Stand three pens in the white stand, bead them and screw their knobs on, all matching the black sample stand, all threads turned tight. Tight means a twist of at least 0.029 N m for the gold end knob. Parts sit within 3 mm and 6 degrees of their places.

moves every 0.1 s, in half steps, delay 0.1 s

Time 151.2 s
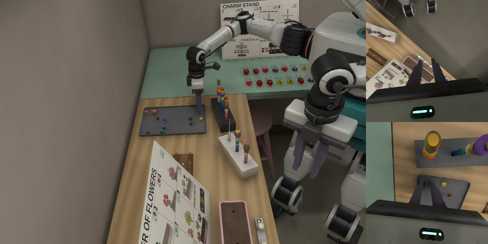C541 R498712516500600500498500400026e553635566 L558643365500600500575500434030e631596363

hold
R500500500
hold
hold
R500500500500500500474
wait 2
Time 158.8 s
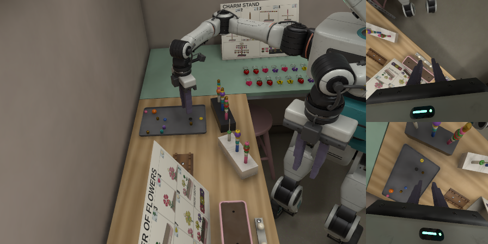C541 R481689489501600500544499410033e528625548 L559643365500600500575500434030e631595363

R420536561500474502500
R422536561502474502500
R422536561502474502500
R420536559500476502500
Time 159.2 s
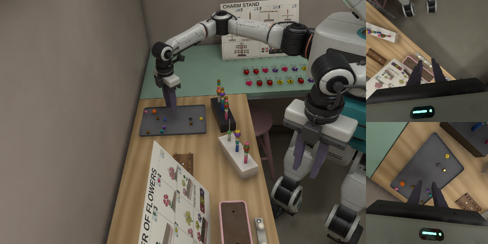C541 R464697503501600500560499420033e525625545 L559643365500600500575500434030e631595363

R420536559500476502500
R424534555500476504500e470494457 Le502500500
R440526542500480504500
R457514528500486504500
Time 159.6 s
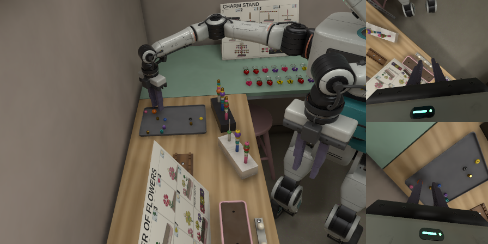C541 R450704514501600500572499430033e520625538 L558643365500600500575500434030e631595363

R479510515
hold
R496500498
R498500498
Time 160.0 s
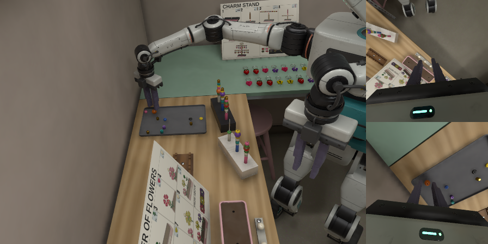C541 R446705517500600500575499434033e518625533 L559643365500600500576500434030e631595363

hold
hold
hold
R500518498
R500534496
